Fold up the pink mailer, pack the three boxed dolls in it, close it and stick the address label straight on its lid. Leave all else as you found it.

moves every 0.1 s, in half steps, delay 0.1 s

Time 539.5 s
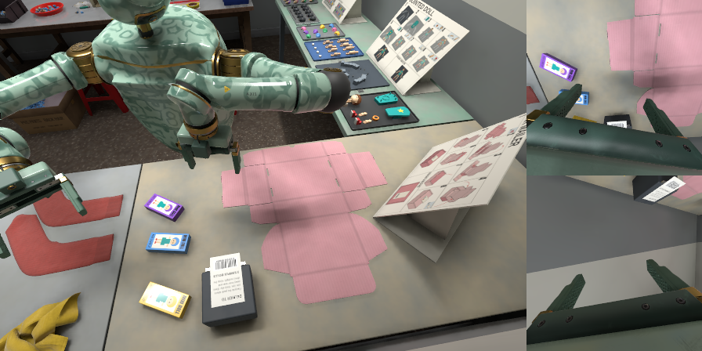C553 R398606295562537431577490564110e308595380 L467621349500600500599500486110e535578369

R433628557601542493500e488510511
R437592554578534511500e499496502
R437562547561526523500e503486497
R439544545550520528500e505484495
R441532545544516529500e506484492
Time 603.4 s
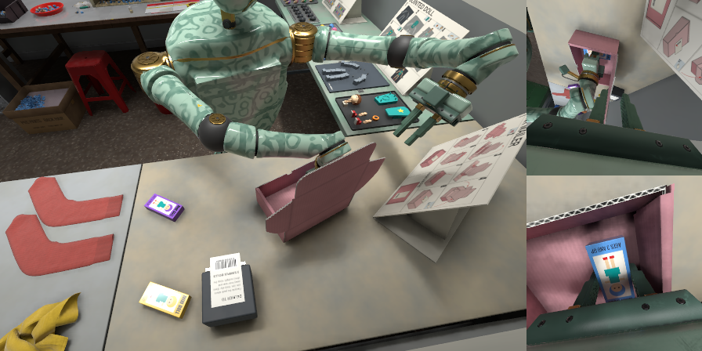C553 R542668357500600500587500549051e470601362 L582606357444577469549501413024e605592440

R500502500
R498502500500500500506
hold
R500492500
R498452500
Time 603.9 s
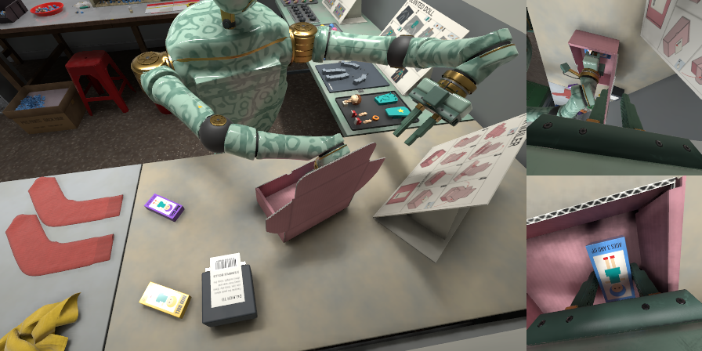C553 R542669357500600500587500549057e470601362 L582606357444577469549501413024e605592440

R498410499
R495386495
R487392497
R448432496500500500500
R406474491
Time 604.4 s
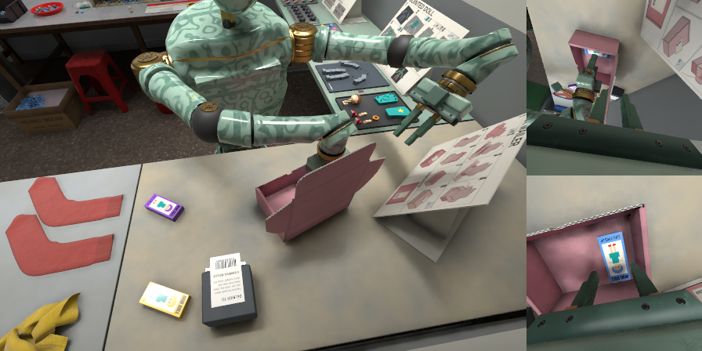C553 R540646357501600500587500549057e465587357 L582606357444577469549501413024e605592440

R380494487
R374498488500502502515
R375500490
R374502488500500502500
R376504488502494501500
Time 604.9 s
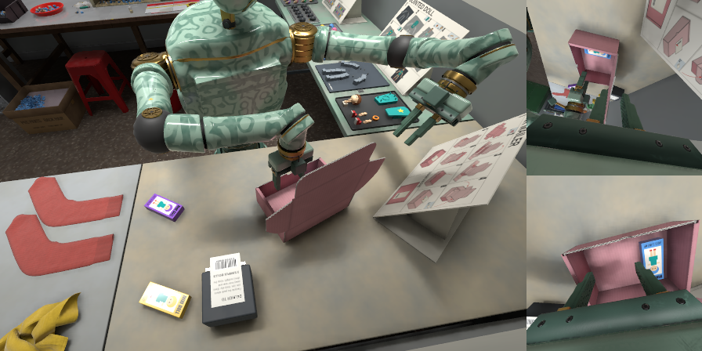C553 R510645354501600499588500548072e435583343 L582606357444577469549501413024e605592440

R374506488502486501500
R376508488500480502500
R376510488500478502500
R378510487500478502500
R376512488500478502500
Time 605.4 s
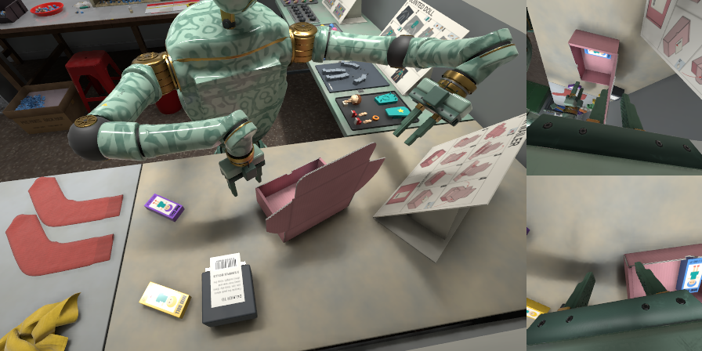C553 R478646350502600499580499560072e402586342 L582606357444577469549501413024e605592440

R378512487500478502500
R376512488500476502500
R374510488500476502500
R376510488500476502500
R376512490500476502500
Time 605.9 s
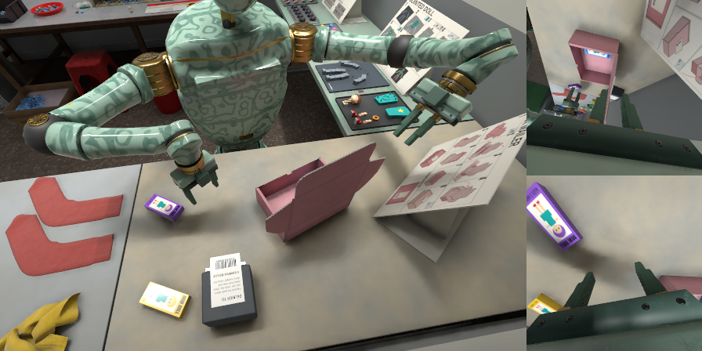C553 R447649347502600500566499575072e371591355 L582606357444577469549501413024e605592440

R375514492500472502500
R376512496500466502500
R385512500499466502500
R424508501499476502500
R467504501
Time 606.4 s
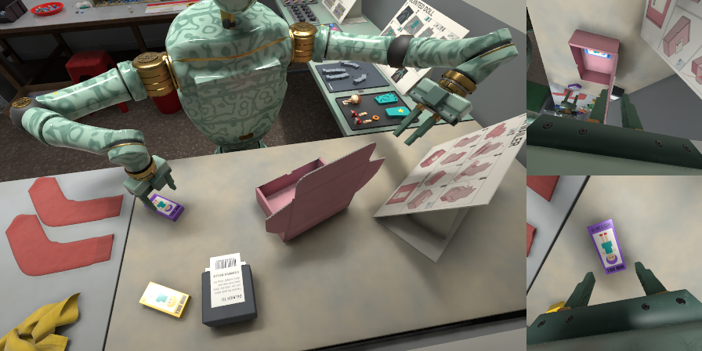C553 R417652346501600500545500590072e350594378 L582606357444577469549501413024e605592440

hold
hold
R502530508
R503560514
R503576512502500501500
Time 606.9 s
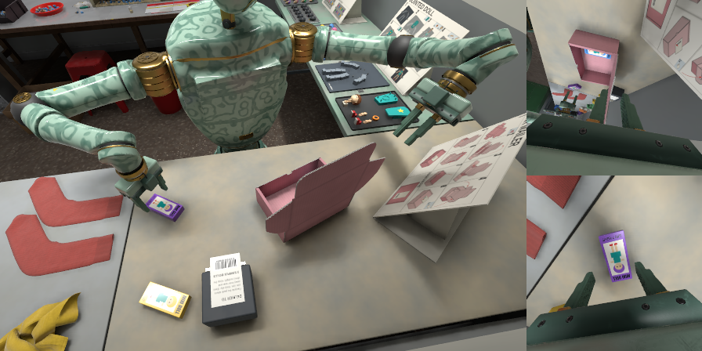C553 R416656347500600500542500591072e350595378 L582606357444577469549501413024e605592440

R501572506
R500552502500500500500
R500528502
R498510500
R500504500
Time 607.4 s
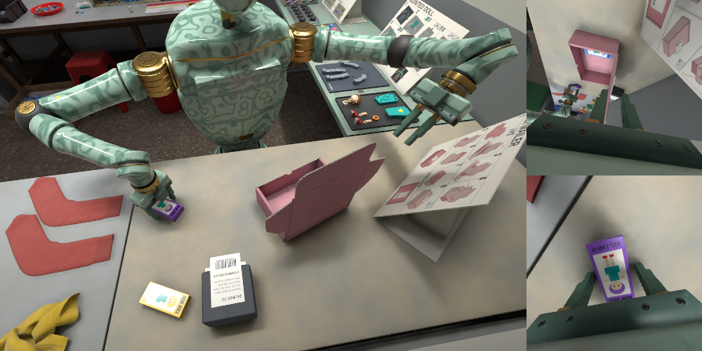C553 R416669348500600501542499591072e352597376 L582606357444577469549501413024e605592440

hold
hold
R499498502500500500497
hold
R500498500500500500497
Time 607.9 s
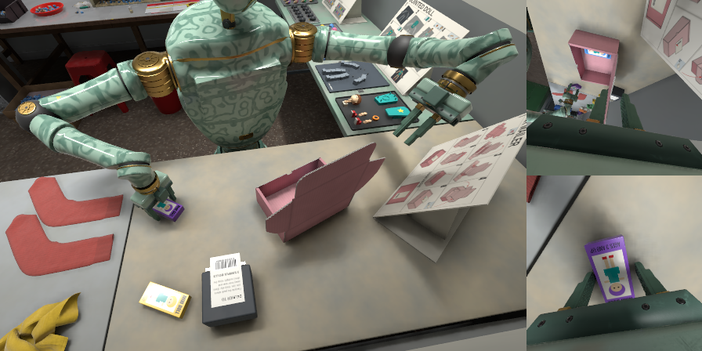C553 R416670348500600501542500591069e352597376 L582606357444577469549501413024e605592440

hold
R500500500500500500497
hold
R499500502500500500497
R500498500
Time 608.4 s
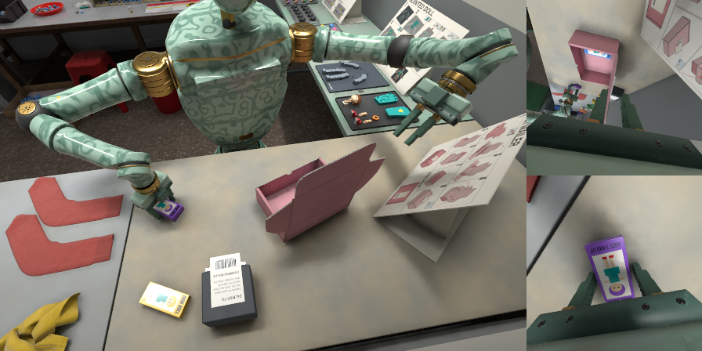C553 R416670348500600501542499591060e352598376 L582606357444577469549501413024e605592440

R500498500500500500497
hold
R500500502500500500497
hold
R500500502500500500497
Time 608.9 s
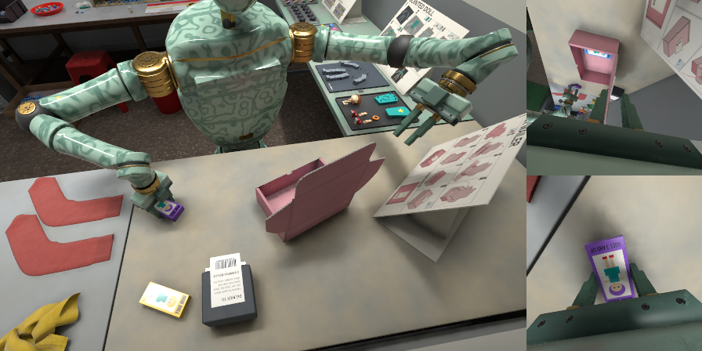C553 R416670348500600501543499591054e352598376 L582606357444577469549501413024e605592440

R498498500
R498498500500500500497
hold
R500500500500500500497
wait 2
R527464500500508500500
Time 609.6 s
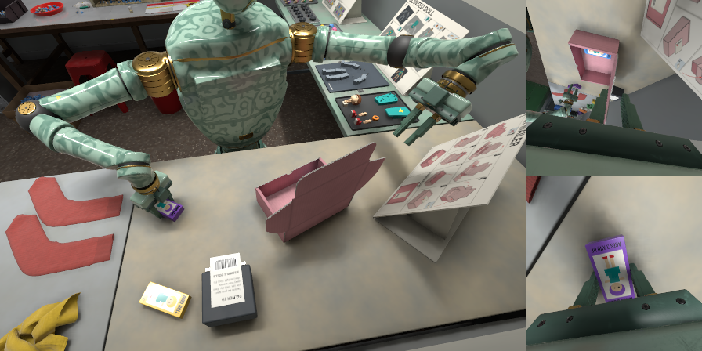C553 R416670348500600501543499591051e352598376 L582606357444577469549501413024e605592440

R560432501500520500500
R592430499498532500500
R612452497500542500500e584484409
R624464496500546500500
R624468496500544500500
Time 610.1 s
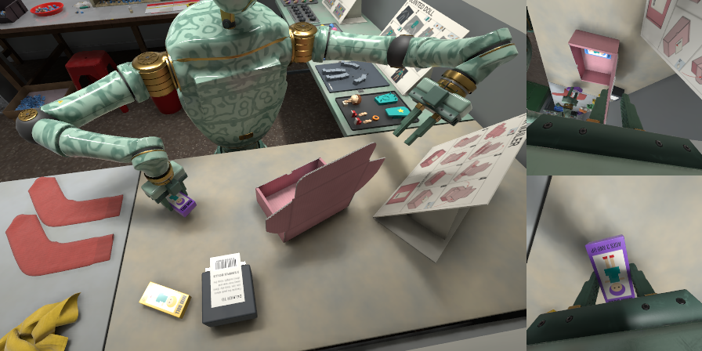C553 R436657347500600500564500577051e368594358 L582606357444577469549501413024e605592440

R625468498502544500500
R625468498501546498500
R627468497500546498500
R627468499500544498500
R626472502500534498500
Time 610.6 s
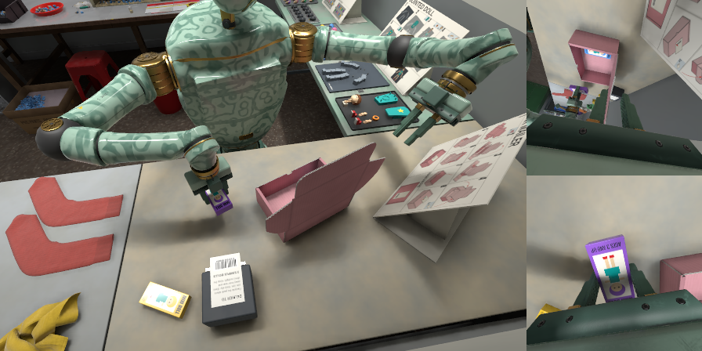C553 R468649346499600500589500546051e400586343 L582606357444577469549501413024e605592440

R628476503500524498500
R631484507500506498500
R630488511500492498500
R628492513500484498500
R626492514500482498500
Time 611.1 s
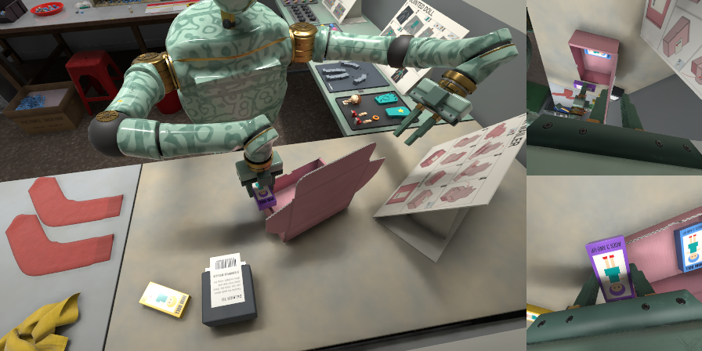C553 R501644347499600500593501537051e433582343 L582606357444577469549501413024e605592440

R630492513500482498500
R620494513500484498500
R578496511499488496500
R530498503
hold
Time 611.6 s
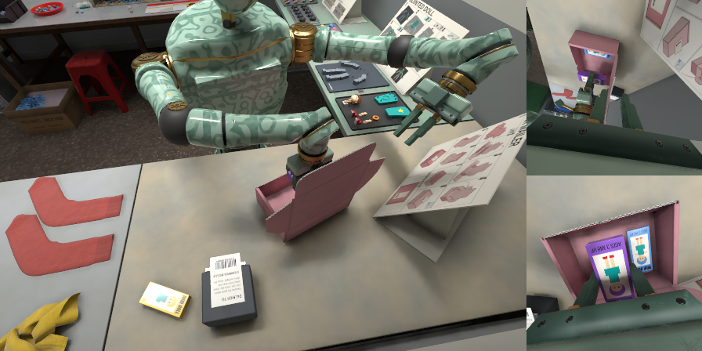C553 R528643350499600500587501549051e456584351 L583606357444577469549501413024e605592440

hold
hold
hold
R500528498
R500556498
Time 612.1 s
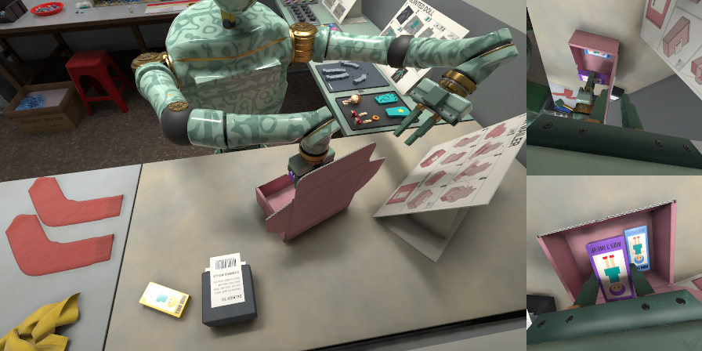C553 R528643350500600500587500549051e456585351 L582606357444577469549501413024e605592440

R500572500
R500570500
R499570502
R499566502
R500552502
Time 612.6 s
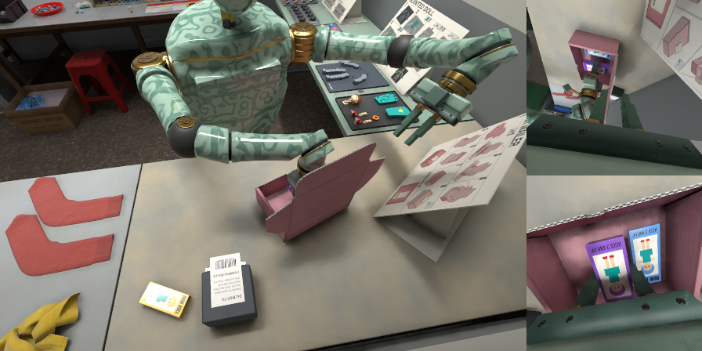C553 R528662349500600500587500549051e456597351 L582606357444577469549501413024e605592440

R500534500
R500518500
R498508500
hold
R498500500500500500506
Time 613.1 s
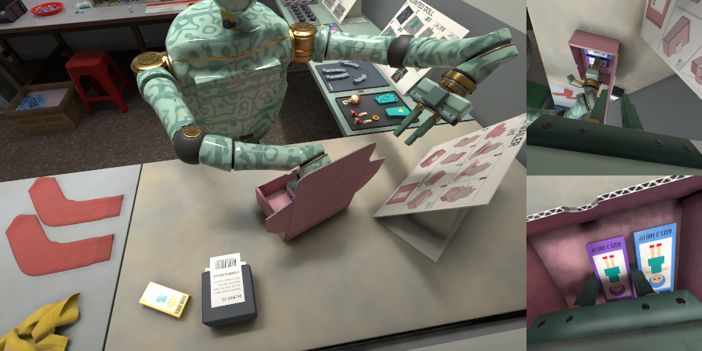C553 R528669349500600500587500549051e457601351 L582606357444577469549501413024e605592440

hold
hold
R500498502
R500490502
R500452502
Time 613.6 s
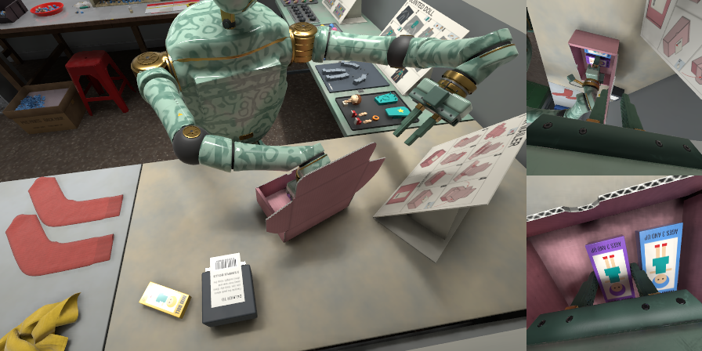C553 R528668349500600500587500549057e457600352 L582606357444577469549501413024e605592440

R498412500
R498388500
R491392498500496500500
R454426478500482502500
R412466457500468502500
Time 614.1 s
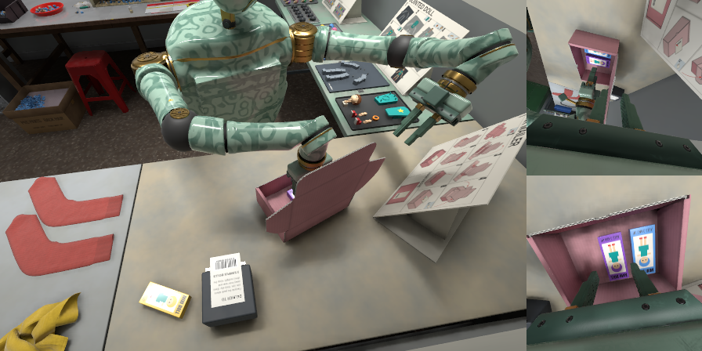C553 R525645348500600500584500554057e452586349 L582606357444577469549501413024e605592440

R388488444500462500500
R384490441500458500515e383518464
R384490441500458500500
R386494440500460502500
R389498436500464502500
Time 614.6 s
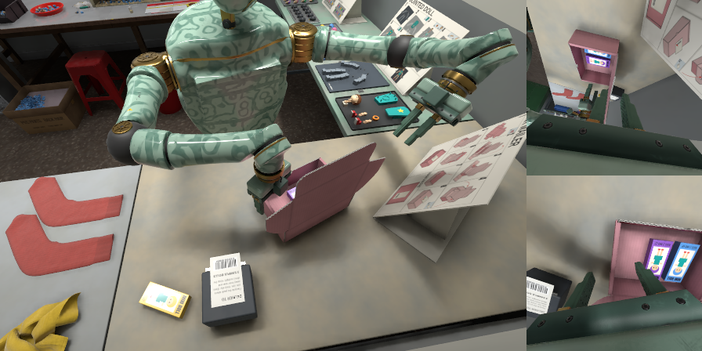C553 R496642333501600500561500579072e424589341 L582606357444577469549501413024e605592440

R393502428500468502500
R398508421500476500500
R402514416500484500500
R406518413500488502500
R408518413499488502500
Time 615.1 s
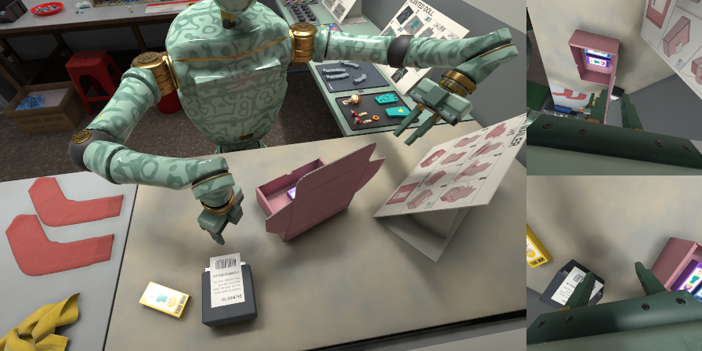C553 R470645313500600501543499590072e404594342 L582606357444577469549501413024e605592440

R410518412498488500500
R410518412498488500500
R410518412498488500500
R410518412498488500500
R412516412498488500500
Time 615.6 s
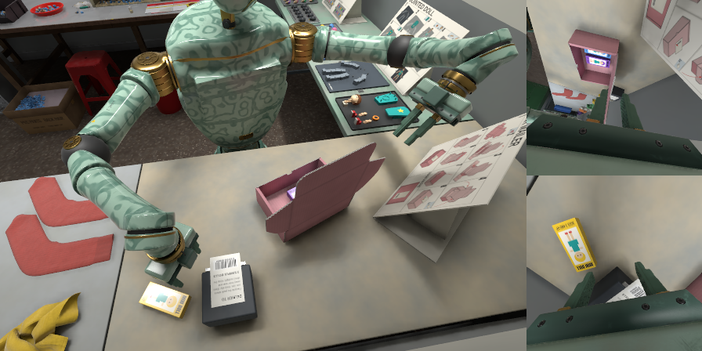C553 R446649290500600501533499594072e398599343 L582606357444577469549501413024e605592440

R417516417498490500500
R447512447498494500500
hold
R500498498
hold
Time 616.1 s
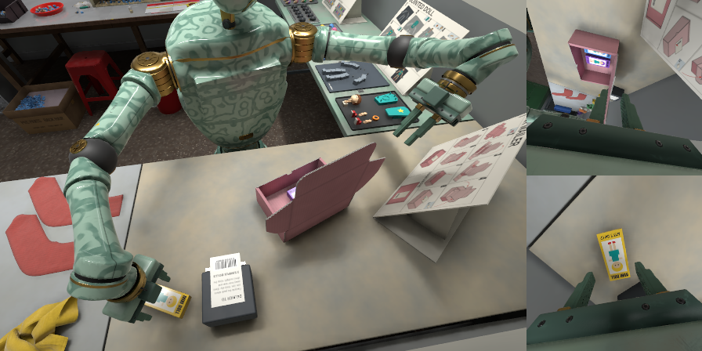C553 R435652279500600501528499596072e401601342 L582606357444577469549501413024e605592440

hold
hold
hold
R502498500
hold
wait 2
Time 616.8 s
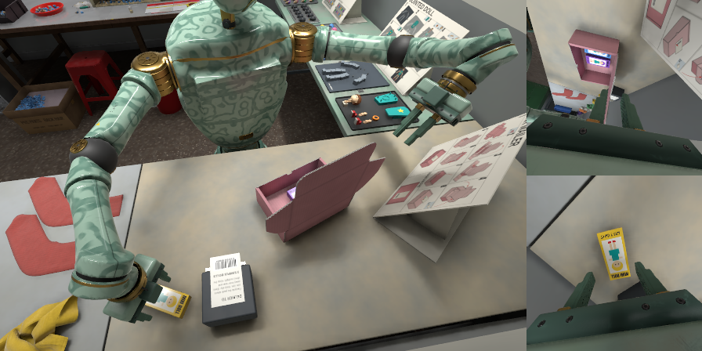C553 R435652279500600500528500596072e401600342 L582606357444577469549501413024e605592440

R496528507
R491560512
R491578512
R495572505498502499500
R499552502
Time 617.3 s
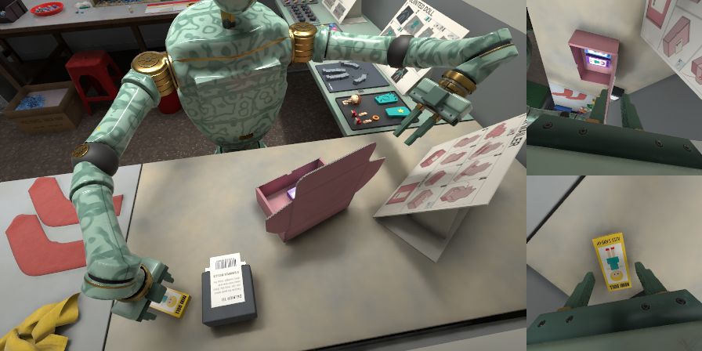C553 R434664280500600500528500596072e399607344 L582606357444577469549501413024e605592440

R499530502
R500512502500500500500
hold
hold
hold
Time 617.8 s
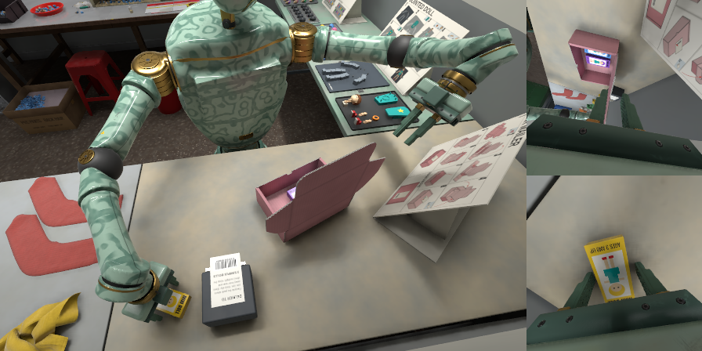C553 R434670280500600500529500596072e399609344 L582606357444577469549501413024e605592440

R498498500500500500497
hold
R500498500500500500497
hold
R500498502500500500497
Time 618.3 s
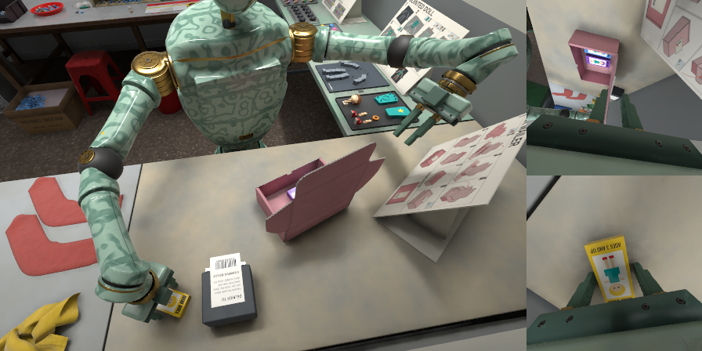C553 R434670280500600500529500596066e399609344 L582606357444577469549501413024e605592440

hold
R498500500500500500497
R498500500
R500498502500500500497
R500498502
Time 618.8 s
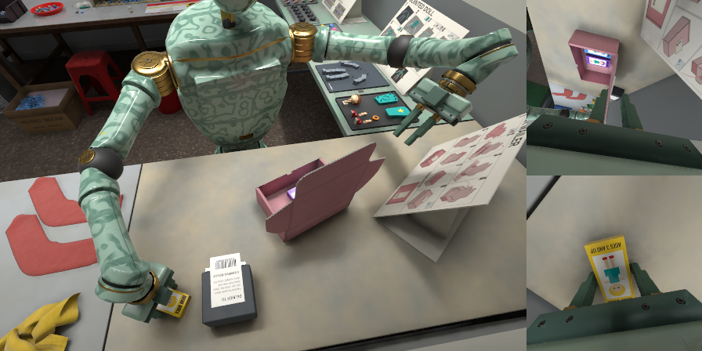C553 R434670280500600500529500596057e399609344 L582606357444577469549501413024e605592440

R500498500500500500497
hold
R498498500500500500497
hold
R499498502500500500497
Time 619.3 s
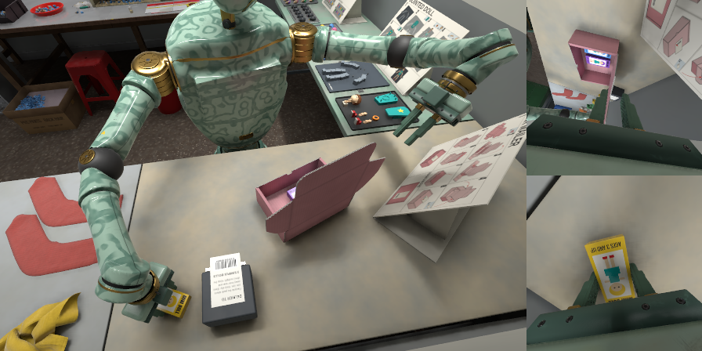C553 R434670280500600500529500596051e399609344 L582606357444577469549501413024e605592440

hold
R500500502500500500497
R500500500
hold
R500498500500500500497
hold
R504476507500502500500
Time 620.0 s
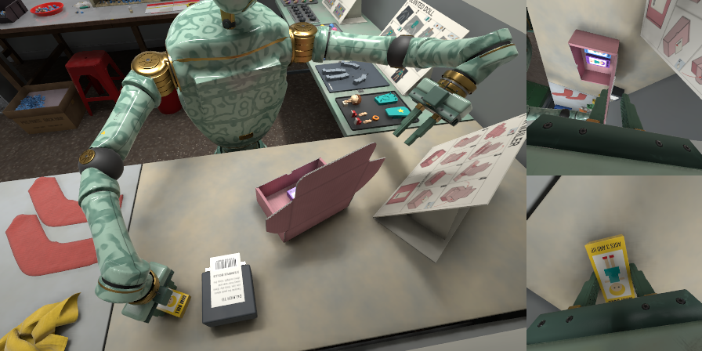C553 R434670280500600500529500596051e400609344 L582606357444577469549501413024e605592440

R508436517500508500500
R517408531500524500500
R527404545500542500500
R536408557500556500500
R542412564502560500500
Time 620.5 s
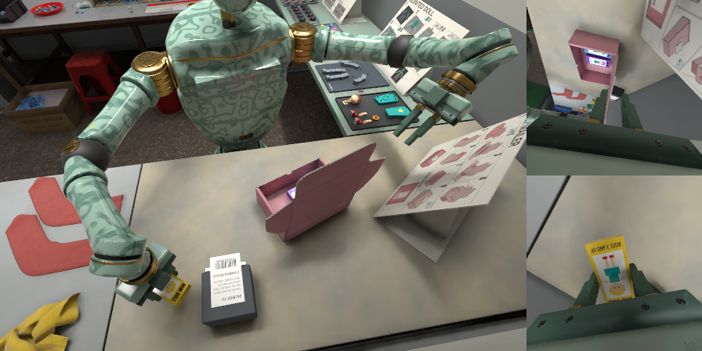C553 R439650289500600499553501585051e393600345 L582606357444577469549501413024e605592440

R551422570502554500500
R566440573502544501500
R582466571502530501500
R594488569502518500500
R600502569502510500500
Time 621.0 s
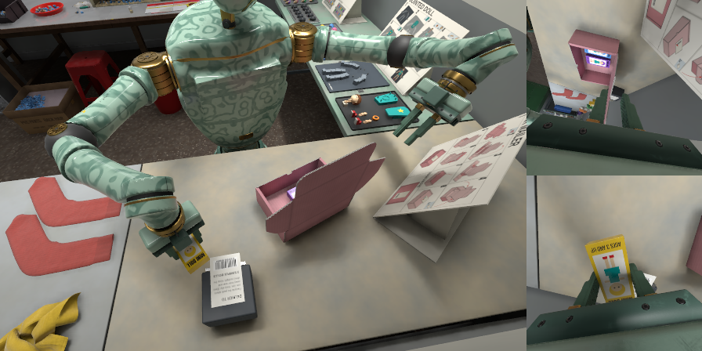C553 R458638306499600499579501562051e396590343 L582606357444577469549501413024e605592440

R600506567502506500500
R602506567502506500500
R601508565502508500500
R601508565501508498500
R599508565500506498500
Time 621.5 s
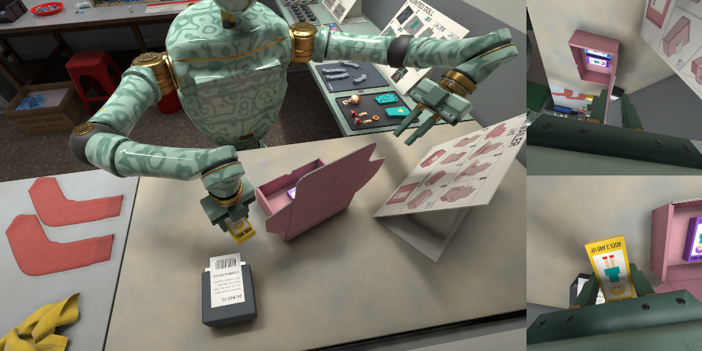C553 R484640323499600500583501556051e414588341 L582606357444577469549501413024e605592440

R599508565500506498500
R599508565500508500500
R599508565502508500500
R599508565502508500500
R578506552500506498500
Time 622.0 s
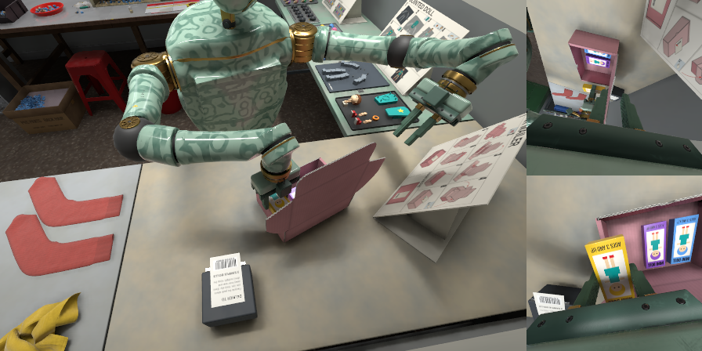C553 R510642339499600500586501551051e438586344 L582606357444577469549501413024e605592440

R539502528
hold
R498498499
hold
R500514500 L501518504
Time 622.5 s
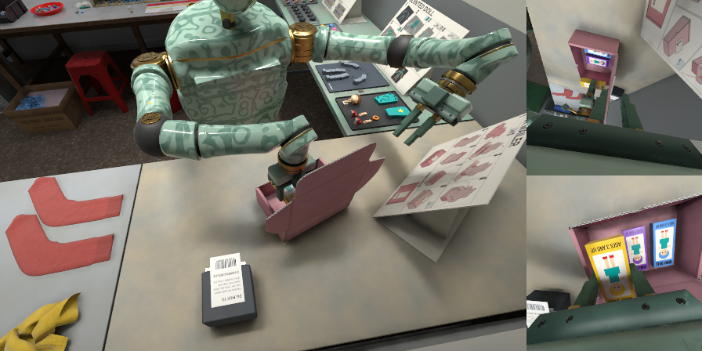C553 R515643342500600500587500549051e443586345 L582606357444577469549501413024e605592440

R498542499 L502554510500498502500
R498564499 L502564510502498501500
R498570499 L504536507
R496570499
R491570498
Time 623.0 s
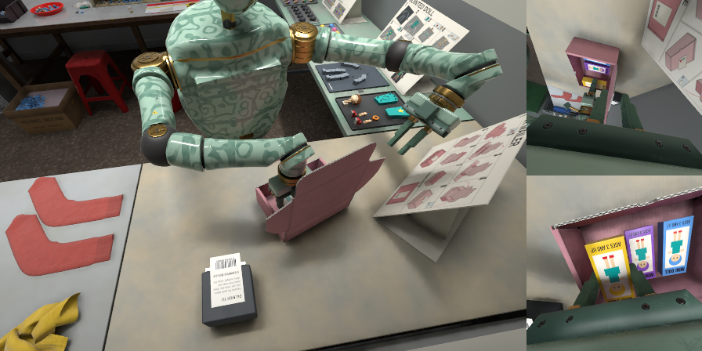C553 R515658342500600500587500550051e443596345 L583616358444577469550502413024e606597443

R493560497 L498498500
R496544499
R498526500
R500512500
R500506500
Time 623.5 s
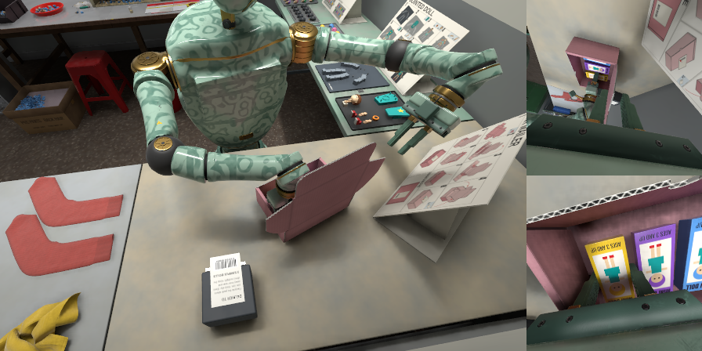C553 R514669341500600500587500550051e443603345 L583616358444577469550502413024e605597443

hold
R499498502502500500506
hold
R500498500500500500500
R500500500
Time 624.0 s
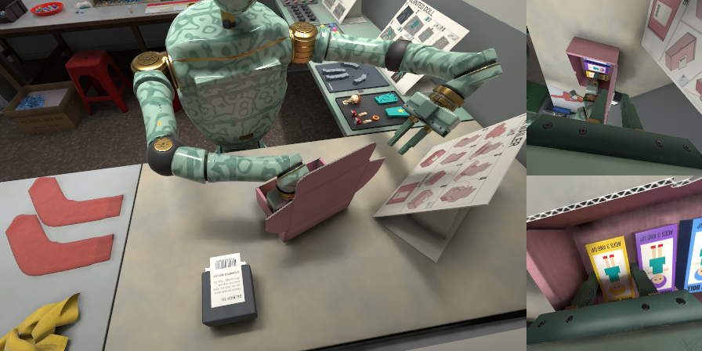C553 R514669342500600500587500550057e442603345 L583616358444577469550502413024e606597443

R500474502
R500430502
R503396503
R503388503
R489394490499488494500
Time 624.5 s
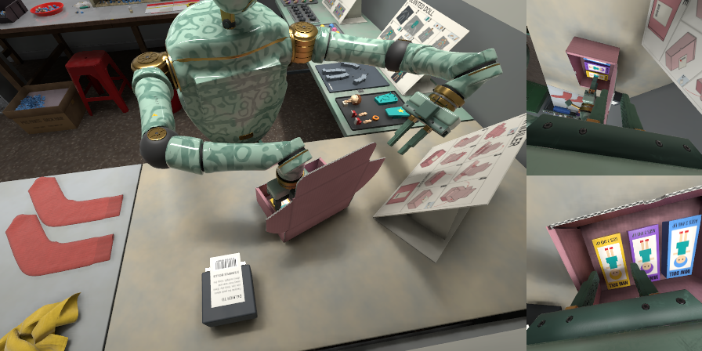C553 R515651342500600500587500550057e442592345 L583616358444577469550502413024e606597443

R465412465496468484500e439478483
R444426445495454477500
R436432437494450475500
R437432439494448475497
R441432442494448475500
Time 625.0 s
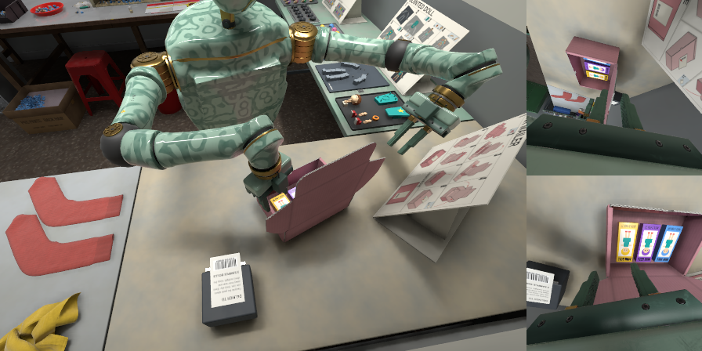C553 R502631329519598499561489578054e421590341 L583616358444577469550502413024e605597443

R448438444492448473497
R461450447492448473500
R475460454492448475497
R486472464494448475500
R495480468494448473497
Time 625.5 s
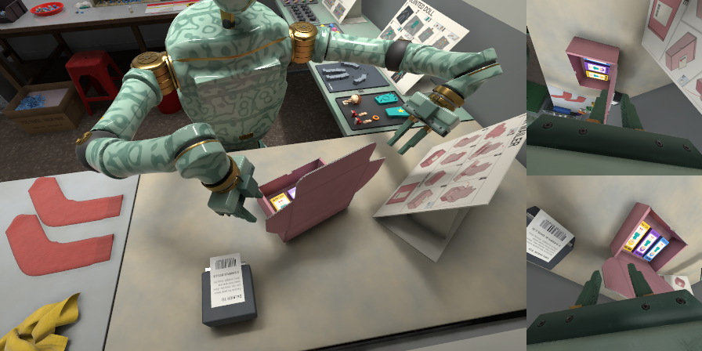C553 R493619317540591508516484597048e410595341 L583616358444577469550502413024e605597443

R499484469492448473500
R502486473492448473497
R504488474492448473500
R506490474492448473497
R506490472492448473500
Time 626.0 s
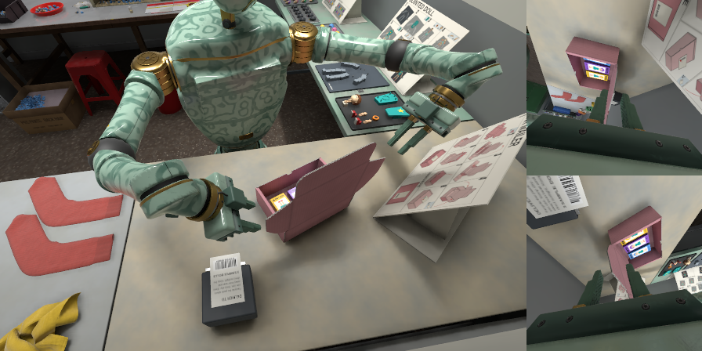C553 R493615309553581525467492594039e416599341 L583616358444577469550502413024e605597443

R504492481494462481497
R502494491496480491500
R500498500499494496497
hold
R498500500500502500497
